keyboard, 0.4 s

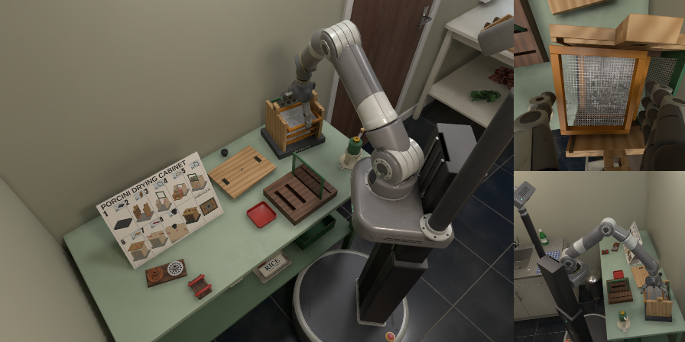R 174 1159 1301, -4 100 5, -44 -6 90, 152, tips 0 -91 176, 30 88 178, 0 89 178, -30 89 178. Base. Camera 1357, -1 77 64, 100 1 0

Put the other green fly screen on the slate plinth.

> d3 r21 s7 i13 j6
